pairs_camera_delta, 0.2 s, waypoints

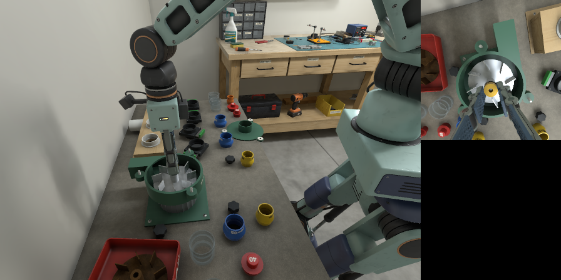R -97 57 562, 2 83 56, -16 -55 82, 27. Base. Camera 505, -2 -82 -57

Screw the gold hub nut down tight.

position x=+0 y=+0 z=+0 rotation rx=+0.1 ry=+0.3 rz=+0.2 grip=+16 | base forward=+0 left=+0 turn_left=+0.0
